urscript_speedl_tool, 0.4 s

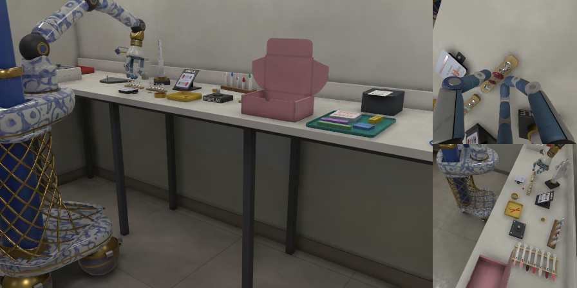R -425 300 2096, -12 96 -24, 44 27 86, 19, tips 0 -36 146, 7 4 147, -8 4 147. Base. Camera 1153, 0 30 95, 100 1 0

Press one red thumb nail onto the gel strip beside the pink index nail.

speedl(in_tool([0.000, -0.003, 0.024, 0.00, 0.00, 0.00]), a=5)
rq_move(223)
set_thumb([0.000, 0.000, 0.000])
set_index([0.000, 0.000, 0.000])
set_middle([0.000, 0.000, 0.000])
set_base([0.000, 0.000, 0.000])
